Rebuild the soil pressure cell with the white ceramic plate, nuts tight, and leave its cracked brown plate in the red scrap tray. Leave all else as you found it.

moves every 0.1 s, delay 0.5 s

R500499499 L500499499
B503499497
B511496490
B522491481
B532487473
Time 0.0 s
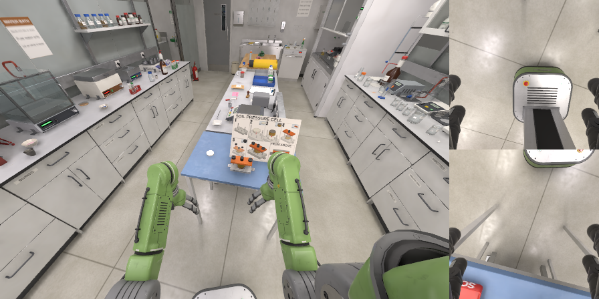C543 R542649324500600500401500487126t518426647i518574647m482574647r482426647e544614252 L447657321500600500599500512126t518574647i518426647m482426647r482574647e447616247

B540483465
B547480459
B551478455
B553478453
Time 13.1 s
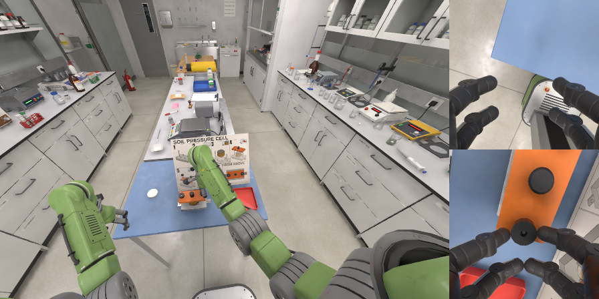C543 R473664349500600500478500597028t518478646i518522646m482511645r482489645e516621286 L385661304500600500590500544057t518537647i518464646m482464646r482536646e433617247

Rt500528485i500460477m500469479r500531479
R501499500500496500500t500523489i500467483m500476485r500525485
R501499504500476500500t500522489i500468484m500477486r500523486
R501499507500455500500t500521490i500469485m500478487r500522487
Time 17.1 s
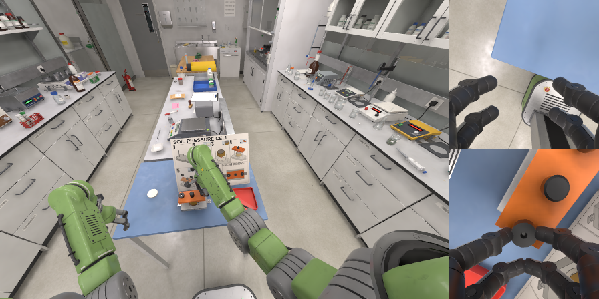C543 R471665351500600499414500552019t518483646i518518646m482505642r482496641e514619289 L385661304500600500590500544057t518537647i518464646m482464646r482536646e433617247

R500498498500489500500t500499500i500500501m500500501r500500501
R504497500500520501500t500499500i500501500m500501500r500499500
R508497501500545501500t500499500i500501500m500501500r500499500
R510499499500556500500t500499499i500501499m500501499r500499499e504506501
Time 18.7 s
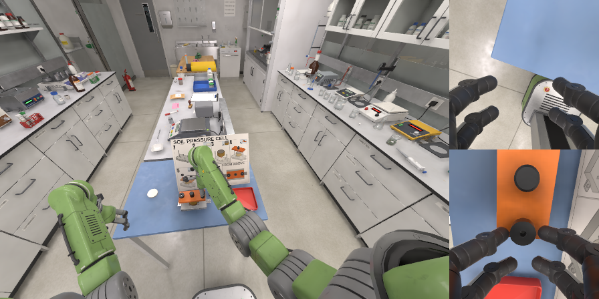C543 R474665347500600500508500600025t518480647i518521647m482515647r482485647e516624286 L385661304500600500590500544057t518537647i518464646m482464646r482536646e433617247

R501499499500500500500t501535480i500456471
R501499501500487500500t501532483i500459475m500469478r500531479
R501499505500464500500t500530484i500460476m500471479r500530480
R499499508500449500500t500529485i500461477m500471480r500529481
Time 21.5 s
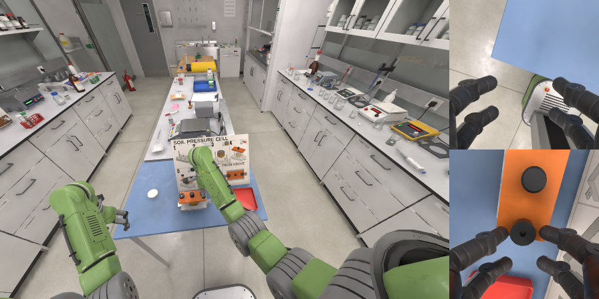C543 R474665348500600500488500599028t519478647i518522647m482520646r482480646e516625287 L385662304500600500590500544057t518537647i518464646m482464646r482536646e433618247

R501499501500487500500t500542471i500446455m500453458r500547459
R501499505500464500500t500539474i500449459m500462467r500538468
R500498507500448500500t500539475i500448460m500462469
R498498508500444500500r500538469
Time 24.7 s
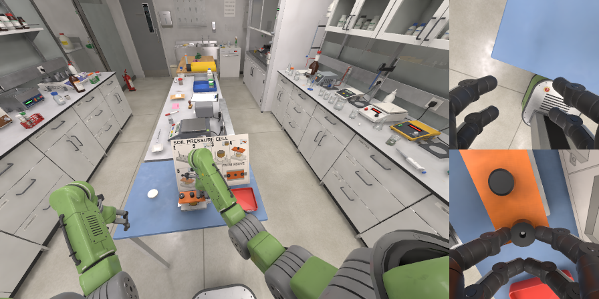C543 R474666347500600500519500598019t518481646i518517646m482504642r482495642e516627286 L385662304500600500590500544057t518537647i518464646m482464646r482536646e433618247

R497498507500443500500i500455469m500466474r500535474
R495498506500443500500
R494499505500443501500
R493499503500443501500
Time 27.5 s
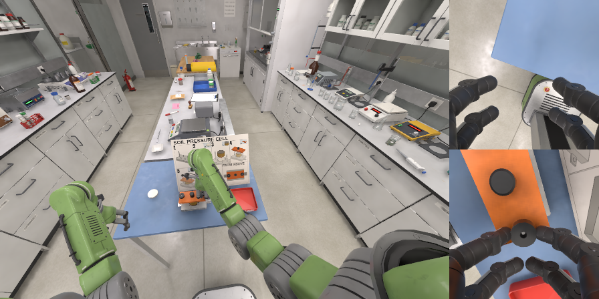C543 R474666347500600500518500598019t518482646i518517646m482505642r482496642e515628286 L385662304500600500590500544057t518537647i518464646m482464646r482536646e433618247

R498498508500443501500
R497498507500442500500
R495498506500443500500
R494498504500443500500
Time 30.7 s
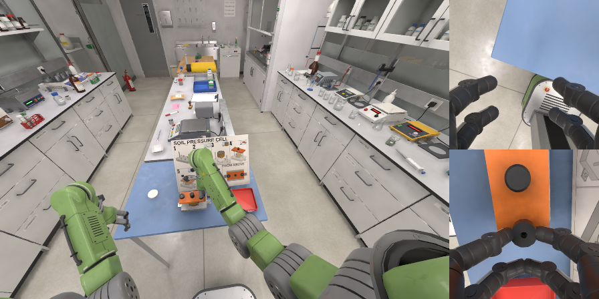C543 R473667349500600500473500596019t518483645i518517645m482504641r482496641e515626288 L385663304500600500590500544057t518537647i518464646m482464646r482536646e433620248

R492498500500443501500
R492498499500443500500m500461467
R494498498500454500500t500522490i500469484m500477486r500523486
R498498498500476500500t499500500i500499500m500499500r500501500
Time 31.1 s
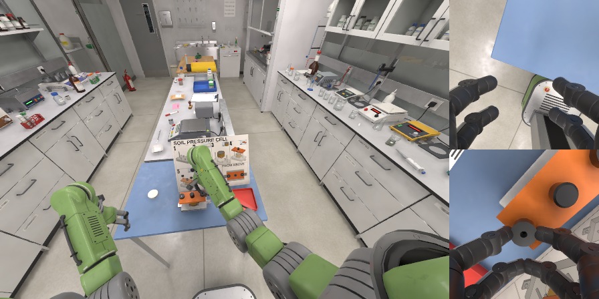C543 R471667352501600500409501542019t519483645i518518645m482504641r482496641e513622290 L385663304500600500590500544057t518537647i518464646m482464646r482536646e433620247

R503497499500505500500t500499500i500501500m500501500r500499500
R507497500500534500500t500499500i500501500
R509498500500552500500t500499499i500500499m500501499r500499499
R510499498500558500500t500498500i500501500m500501500r500499500
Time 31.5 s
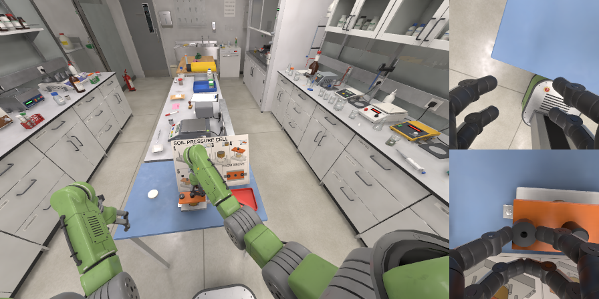C543 R468667352500600500407500465019t519483645i518518646m482505642r482495641e512619290 L385663304500600500590500544057t518537647i518464646m482464646r482536646e433620247

R510500496500559500500t500498500i500502500m500502500r500498500
R509500495500558500500t500498500
R508499493500558500500t500499500i500501500m500503501r500497501
R507499492500558500500m500510502r500491502
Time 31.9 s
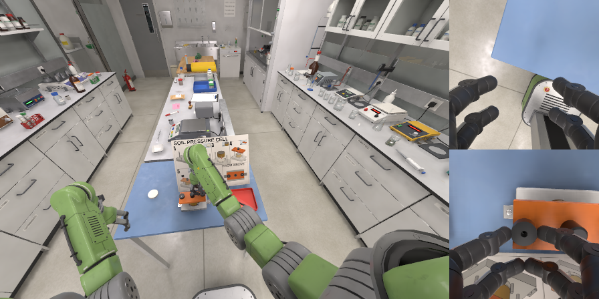C543 R469666352500600500400500502025t518480646i518521646m482507642r482493642e512620291 L385663304500600500590500544057t518537647i518464646m482464646r482536646e433620247

R505500491500558500500t500504501i500496500m500505504r500495504
R502501491500558500500t500508501
R501501492500545500500t500503500i500496500m500500502
R501500496500522500500t500498500i500499501
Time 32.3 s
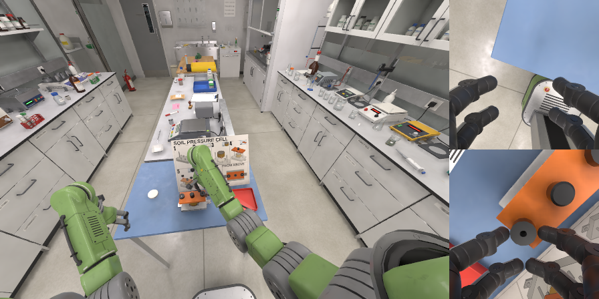C543 R473666350500600500438500579029t518478646i518522646m482509642r482491642e514624289 L385663304500600500590500544057t518537647i518464646m482464646r482536646e433620247

Rt500518492i500475489m500477489r500523489
Rt500535481i500455471m500457470r500542470
Rt500544470i500447454m500452456r500547456
Rt500541473i500449459m500460464r500540465
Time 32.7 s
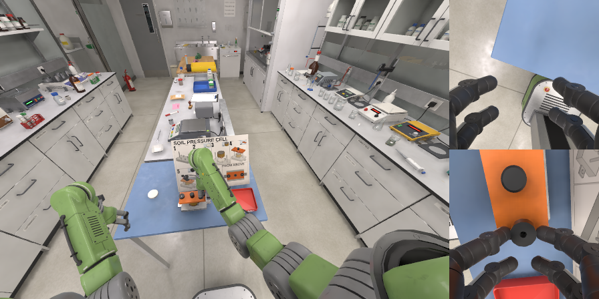C543 R474666347500600500513500599024t518480647i518520646m482515646r482485646e515628287 L385663304500600500590500544057t518537647i518464646m482464646r482536646e433620248

R501498500501496500500t500538476i500451464m500462469r500538470
R501498504501476500500t500537477i500452465m500463470r500537471
R501498507500455500500m500463471r500536472
R499498508500445500500t501536478i500452466
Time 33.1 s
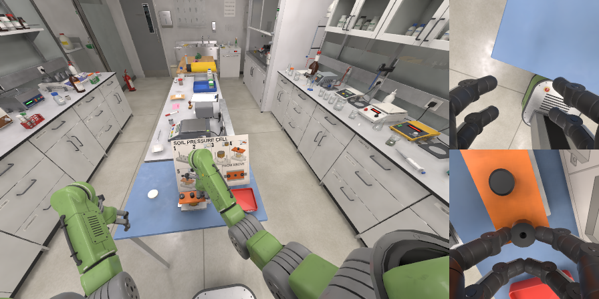C543 R474667347500600499518501598019t518483646i518517645m482504642r482496641e515628287 L385663304500600500590500544057t518537647i518464646m482464646r482536646e433620247

R497498508500443501500
R496498506500443501500i500453467m500464472r500535473
R494498505500443500500
R493498503500442500500t499535479i500453467
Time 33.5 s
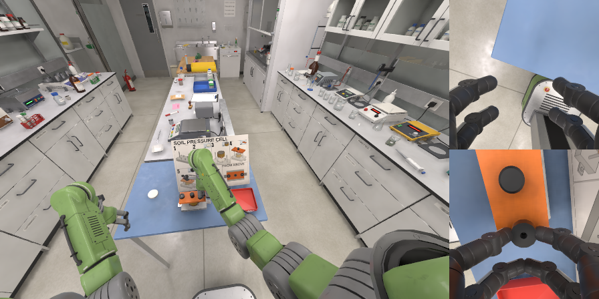C543 R474667349500600500484500599019t518483646i518517645m482505642r482496641e515627288 L385663304500600500590500544057t518537647i518464646m482464646r482536646e433620248

R493498501500443500500
R492498499500443501500
R493498498500446501500t500528486i500462478m500472481r500528482
R496497498500465500500t500510496i500486495m500489495r500511495
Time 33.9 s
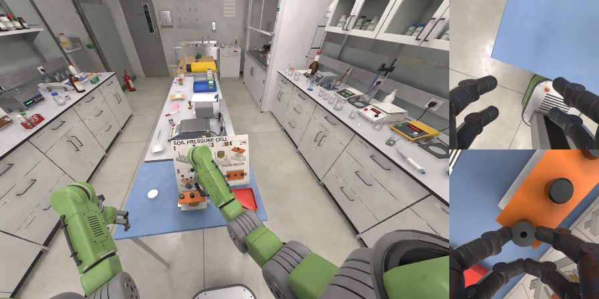C543 R471667352500600500414500552019t519483646i518517645m482505642r482496641e513623290 L385663304500600500590500544057t518537647i518464646m482464646r482536646e433620247

R500497498500489500500t500499500i500500501m500500501r500500501
R505497500500520500500t500499500i500501500m500501500r500499500
R509497500500545500500t500499499i500501499m500501499r500499499
R510498499500556500500t500498500i500501499m500501499r500499499
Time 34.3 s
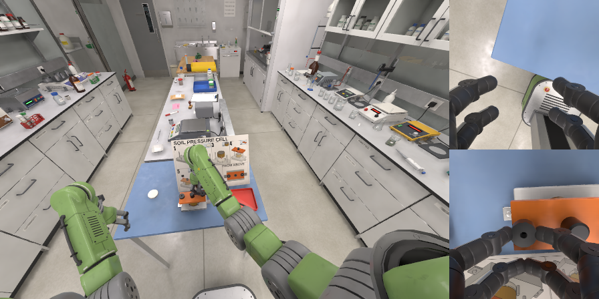C543 R468667352500600499404500470019t519483646i518518646m482505642r482495642e512620290 L385663304500600500590500544057t518537647i518464646m482464646r482536646e434620247

R510500498500558500500t500497499i500502499m500502499r500498499
R510500496500558500500t500497500m500502500r500498500
R509499494500559500500t500499500
R507499492500558500500t500501501i500500501m500509503r500491503
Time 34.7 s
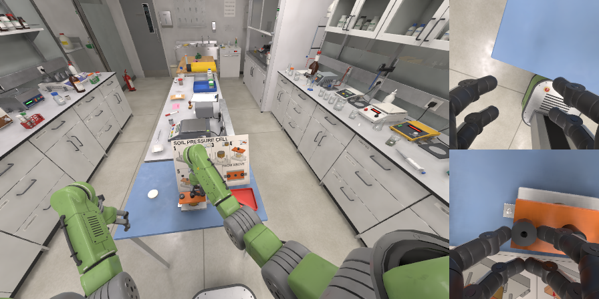C543 R469666352500600500400500492025t519480646i518521647m482507643r482493643e512621291 L385663304500600500590500544057t518537647i518464646m482464646r482536646e434620247

R505500491500558500500t500500501i500499501m500506504r500494504
R503501490500558500500t500503501i500497501
R502501491500554500500t500504500i500495500
R501501494500534500500t500505500i500495500
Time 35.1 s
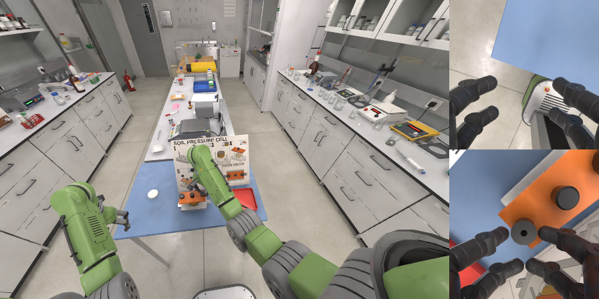C543 R473666351500600500430500571030t519477646i518523646m482509642r482491642e514624289 L385663304500600500590500544057t518537647i518464646m482464646r482536646e433620247

R501500497500512500500t499500500i500495500m500499500
Rt500510496i500486495m500487495r500512495
Rt500528486i500462478m500463478r500536478
Rt500540473i500448457m500452458r500548459
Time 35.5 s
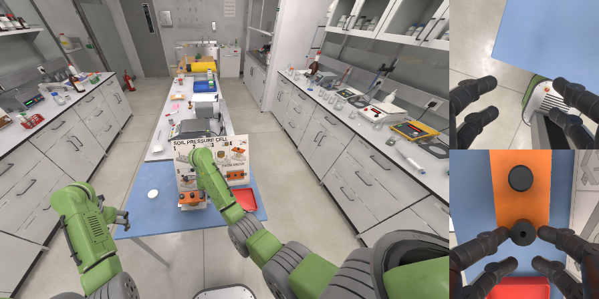C543 R474666347500600500508500600025t519479647i518520647m482515646r482485646e515628287 L385663304500600500590500544057t518537647i518464646m482464646r482536646e433620247

Rt500540474i500448458m500459464r500541465
R501498502500487500500t500538477i500450462m500461468r500539469
R501498505500464500500m500462469r500538470
R500498508500448500500t500537478i500450463
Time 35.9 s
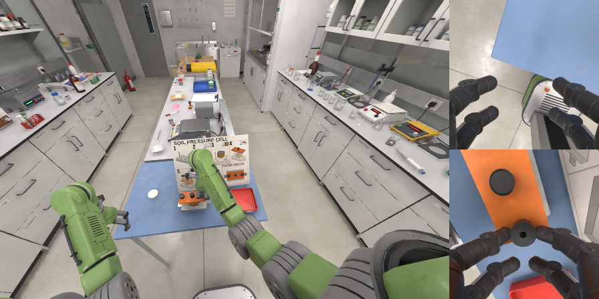C543 R474666347500600500519500598020t518482646i518517646m482505642r482495642e515629287 L385663304500600500590500544057t518537647i518464646m482464646r482536646e433620247

R499498508500443500500t500536478i500451463m500462469r500537470
R497498507500443501500i500452464m500463470r500537471
R495498506500443501500t500535479i500452465m500463471r500536472
R494498504500443500500
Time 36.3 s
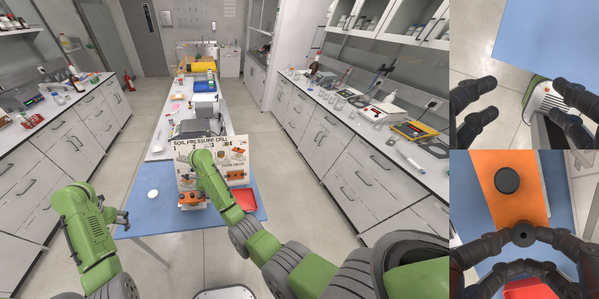C543 R474667348500600500494500600019t518483645i518517646m482505642r482496642e515628288 L385663304500600500590500544057t518537647i518464646m482464646r482536646e433620248

R493498502500443500500
R493498500500443500500
R493498499500443501500
R495498498500455501500t500519492i500472487m500479488r500520488
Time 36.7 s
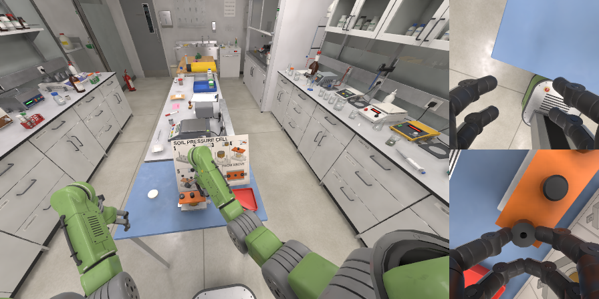C543 R472667351500600499420500560019t518483645i518517646m482505642r482496642e514624290 L385663304500600500590500544057t518537647i518464646m482464646r482536646e433620247

R498498498500476500500t500499500i500499500m500499500r500501500
R502497499500504500500i500501500m500501500r500499500
R507497500500534500500t500499500r500499500
R510498500500552500500t500499499i500501499m500501499r500499499
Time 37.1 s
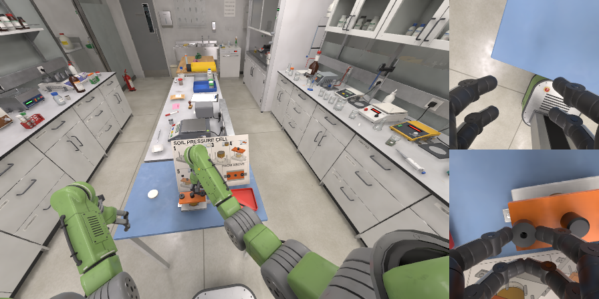C543 R468666352500600499402500479019t518483645i518517646m482505642r482496642e512621290 L385663304500600500590500544057t518537647i518464646m482464646r482536646e434620247

R510499499500558500500t500498499i500501499m500501499r500499499
R510500497500558500500t500497500i500502500m500502500r500498500
R509500494500558500500i500502500
R508499492500558500500i500501500m500505501r500494501
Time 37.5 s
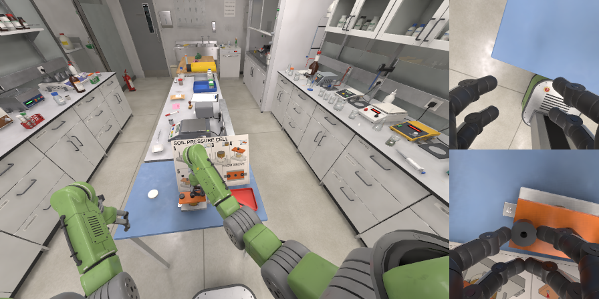C543 R468666352500600500402500481025t518480646i518521647m482507643r482493643e512621291 L385663304500600500590500544057t518537647i518464646m482464646r482536646e434620247

R506499492500558500500t500500501m500511503r500490503
R504500491500559500500t500503501i500496501m500505504r500495504
R502501491500558500500t500508501
R502501493500545500500t500504500i500496500
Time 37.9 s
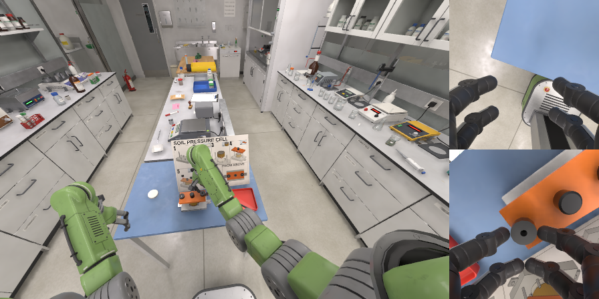C543 R472666351500600500430500571029t518477646i518522646m482509643r482491642e514624290 L385663304500600500590500544057t518537647i518464646m482464646r482536646e433620247

R502500496500522500500t500499500i500494500
Rt500518492i500474489m500476488r500523489
Rt500534481i500456471m500457470r500542471
Rt500540474i500449460m500456462r500544463
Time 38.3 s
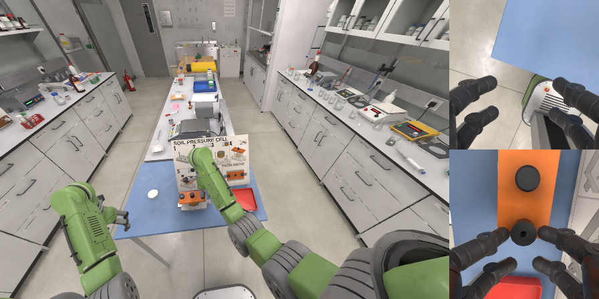C543 R474666348500600500499500600025t518480647i518520647m482516647r482484646e515628287 L385663304500600500590500544057t518537647i518464646m482464646r482536646e433620247

Rt501537477i500453465m500464471r500536471
R501498500500496500500t501535480i500454468m500465474r500535474
R501498503500476500500m500466474
R500498507500455500500
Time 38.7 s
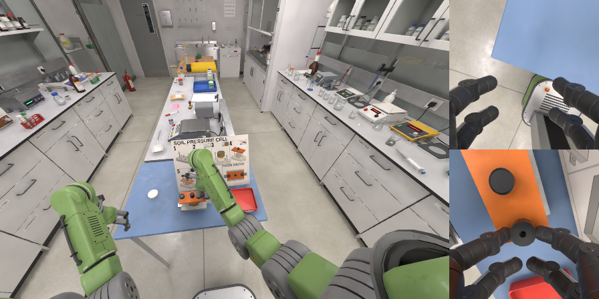C543 R474666347500600500519500598020t518481646i518517646m482505642r482495642e515629287 L385663304500600500590500544057t518537647i518464646m482464646r482536646e433620247

R499498508500445501500m500466474
R497498508500443501500m500466475r500534475
R495498506500443500500
R494498505500443500500t499534481i500455469
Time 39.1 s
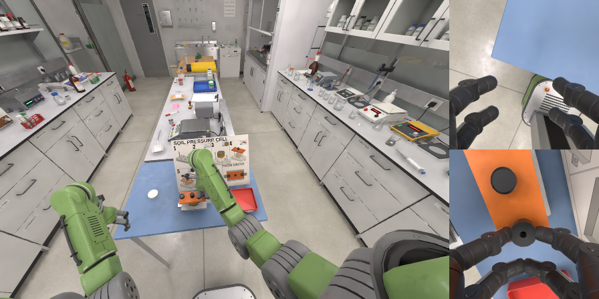C543 R474666348500600500503500600019t519482646i518517646m482504642r482495642e515628287 L385663304500600500590500544057t518537647i518464646m482464646r482536646e433620248

R493498503500443500500
R492498501500443501500i500455470m500467476r500533476
R492498499500443501500
R493498498500446500500t500526488i500464480m500474484r500526484
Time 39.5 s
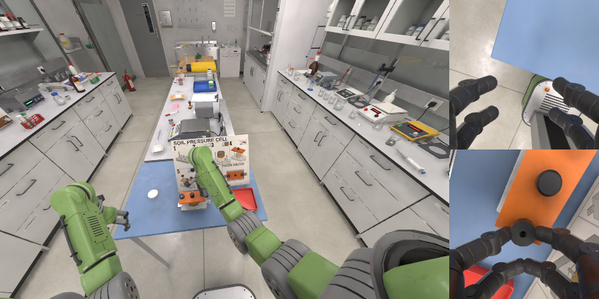C543 R472666351500600500428500569019t519482646i518517646m482504642r482495642e514625290 L385663304500600500590500544057t518537647i518464646m482464646r482536646e433620247

R496498498500465500500t500509497i500486496m500490496r500510496
R500497498500489500500t500503499i500492498m500501502r500499502
R505499499500520500500t500516494i500474488m500484493r500516493
R508500500500541500500t500528486i500459475m500469480r500531480
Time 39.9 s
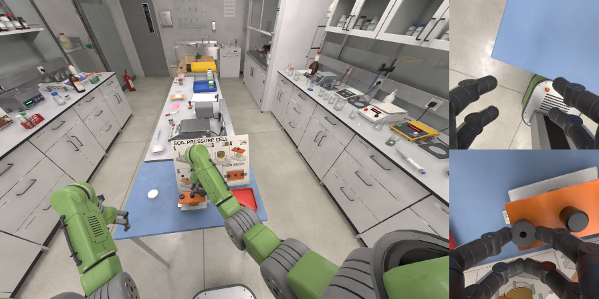C543 R469666352500600500401500490019t518482646i518517646m482504642r482495642e512622291 L385663304500600500590500544057t518537647i518464646m482464646r482536646e433620247

R507500500500532500500t501531484i500457473m500467476r500533477
Rt501529485i500459475m500469478r500531479
Rt500526487i500462478m500472481r500528482
Rt500525488i500463480m500474483r500526484
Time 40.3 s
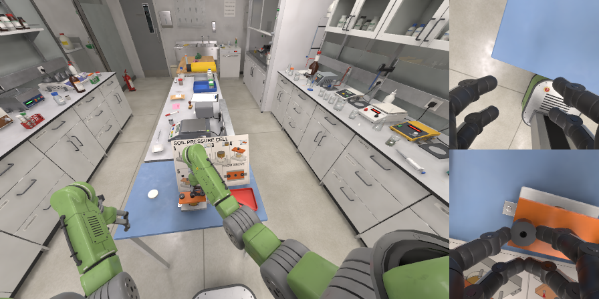C543 R468666352500600500402500480020t518481646i518517647m482505644r482494644e512621291 L385663304500600500590500544057t518537647i518464646m482464646r482536646e434620248

Rt500524489i500465481m500475484r500525485
Rt500523489i500465482m500476485r500524485
R502500499i500466482
Rt500522490m500477486r500523486
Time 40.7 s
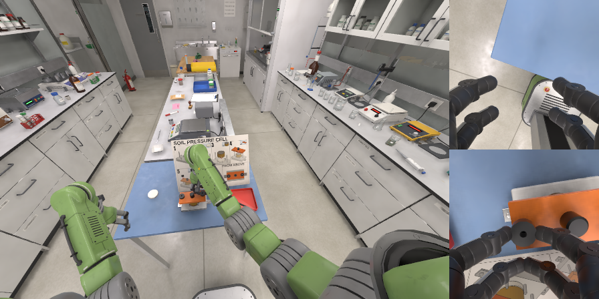C543 R469666352500600499400500500019t519482646i518517646m482504643r482495643e512622291 L385663304500600500590500544057t518537647i518464646m482464646r482536646e433620247

hold
Ri500467483
hold
hold
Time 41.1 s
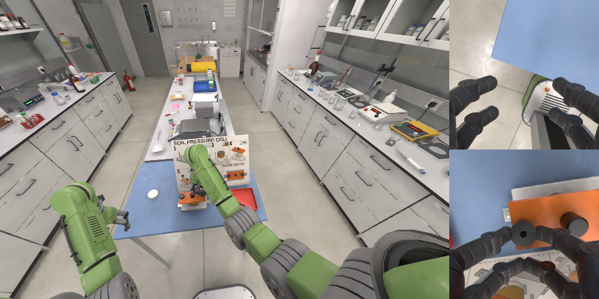C543 R469666352500600499400500500020t519482646i518517647m482505644r482495643e512622291 L385663304500600500590500544057t518537647i518464646m482464646r482536646e434620247

R499500499501486500500
R497499498501474500500
R499498498500480500500
R501497499
R502495499
R502494498
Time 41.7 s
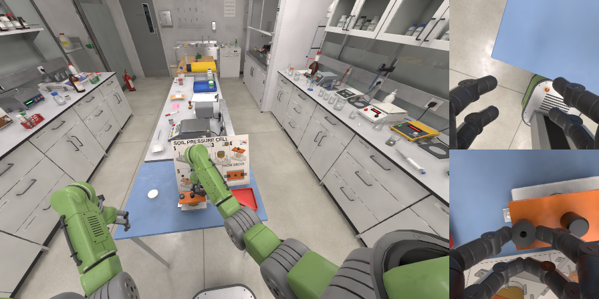C543 R469666352500600500401500486020t519482646i518518647m482505644r482495644e512622291 L385663304500600500590500544057t518537647i518464646m482464646r482536646e434620247

Rt499521491i501467483m500478487r500522487
Ri501467483
Ri501468484
Rt500520491i502468484m500479488r500521488
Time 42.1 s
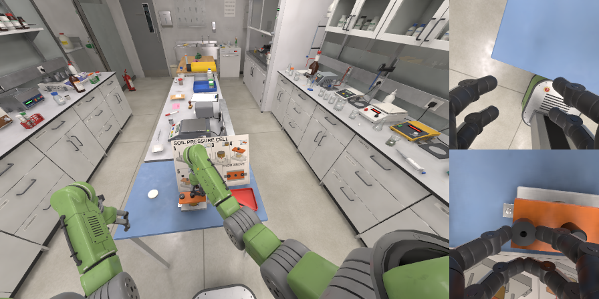C543 R468666352500600500403500475020t519482646i518518647m482505644r482495644e512621290 L385663304501600500590500544057t518537647i518464646m482464646r482536646e434620247

R501499500i502469484
R501494500i502469484
R503490497500497500500i502469484
R512491486500484500500i502469484
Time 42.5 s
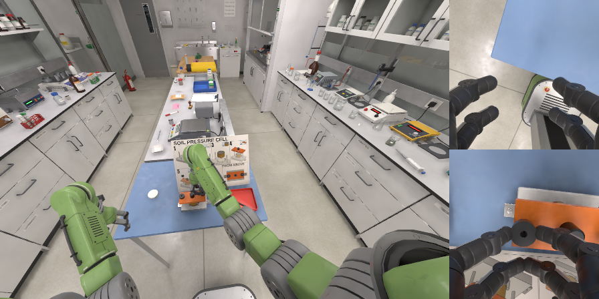C543 R468665352500600500403500475020t519482646i518518647m482505644r482495644e512621291 L385663304500600500590500544057t518537647i518464646m482464646r482536646e433620248

R522496475500470500500i502469484
R530505466500459500500i502468484
R533515463499454500500i502468484
R530529466499458499500i502468484
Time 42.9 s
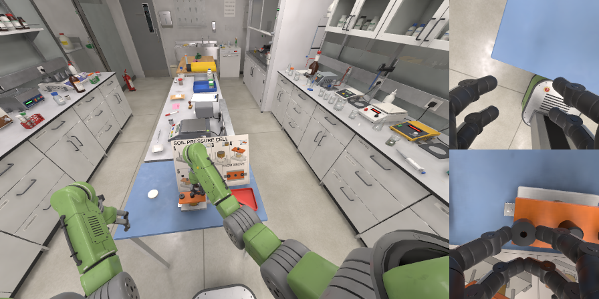C543 R468663352500600500404500473020t519482646i518518647m482505644r482495644e512620291 L385663304500600500590500544057t518537647i518464646m482464646r482536646e434620247

R523539474499467499500i502469484e522519471
R513541485499481499500i502469484e514515481
R505536494500492500500i502469484
R501526497500498500500t499520491i502468484
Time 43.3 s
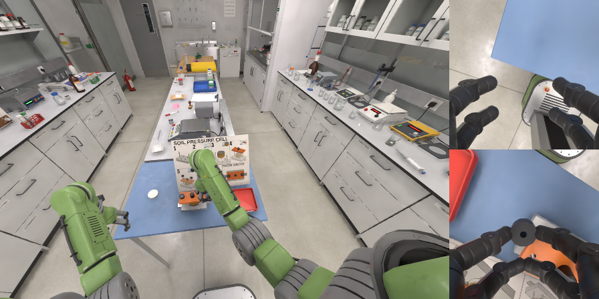C543 R481666338499600501439500421020t519482646i518518647m482505644r482495644e521626278 L385663304501600500590500544057t518537647i518464646m482464646r482536646e433620248

R501516498i502468484
R501508499i503468484
Ri503469484
Ri503468484
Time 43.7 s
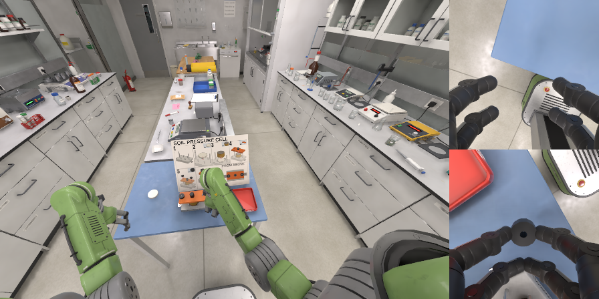C543 R485681332500600500460500408020t519482646i518518647m482505644r482495644e528633269 L385663305500600500590500544057t518537647i518464646m482464646r482536646e433620248

Ri502468484
Ri502468484
Ri502468484
Rt500511496i501483493m500489494r500511494
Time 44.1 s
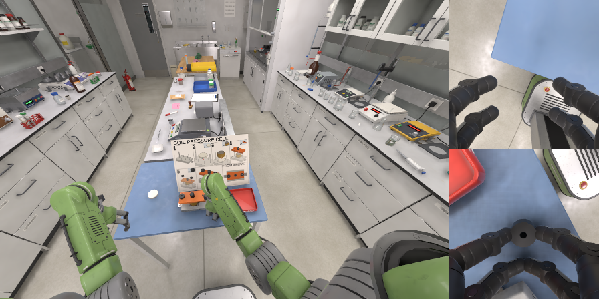C543 R485686332500600500460500408020t518482646i518518647m482505644r482495644e528635269 L385663304500600500590500544057t518537647i518464646m482464646r482536646e433620248

R502499499t500499500i500499500m500499500r500501500
Ri500501500m500501500r500499500
R501499499t500499500i500501500m500501500r500499500
Rt500499500i500502500m500501500r500499500
Rt500498500i500502500m500502500r500498500
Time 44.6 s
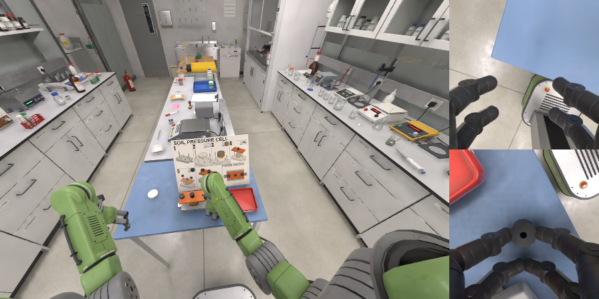C543 R486686332500600500460500408020t518482646i518518647m482505644r482495644e528635269 L385663304500600500590500544057t518537647i518464646m482464646r482536646e433620248

R501494499t500491500i500508499m500514501r500486501
R501485499t501492500i500506500m500517502r500484502
R501470499t501497500i500502500m500512502r500488502
R500452500t501500500i500501500m500508501r500493501
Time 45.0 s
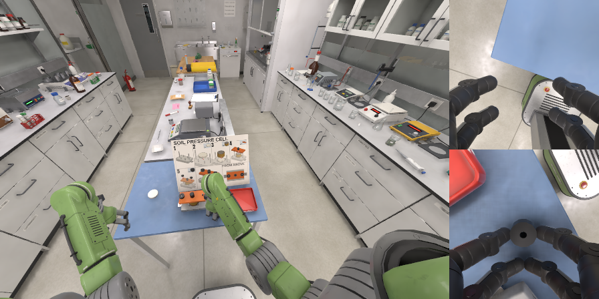C543 R486686332500600500460500408025t518479646i518520647m482507644r482492644e528635269 L385663304500600500590500544057t518537647i518464646m482464646r482536646e433620248

R491444504500508500500t500502500r500496500
R476447510500521500500t500502500r500497500
R459462516499535500500
R446482521499546500500m500501500e462471533
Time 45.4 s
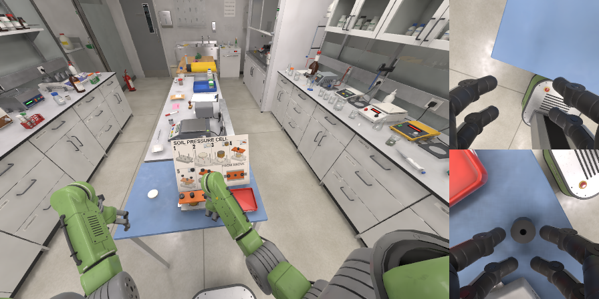C543 R486681332500600500460500408038t518471646i518526647m482520646r482480646e528633269 L385663304500600500590500544057t518537647i518464646m482464646r482536646e433620248

R440495525500551500500e458475532 Le500497500
R438498525501553501500
R446503521502547501500
R460510515502536502500
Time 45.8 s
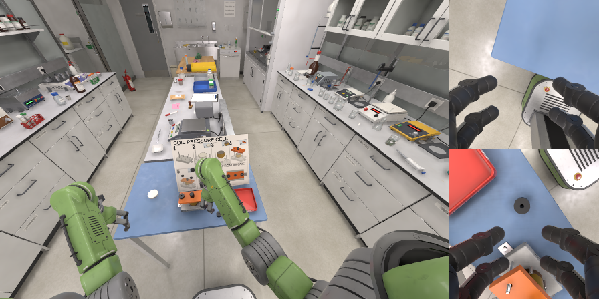C543 R478659335500600501441500419037t518474647i518526647m482525647r482475646e519621278 L385663305500600500590500544057t518537647i518464646m482464646r482536646e433620248

R477517508501522502500
R492515503501509502500
R500512500
R502511499
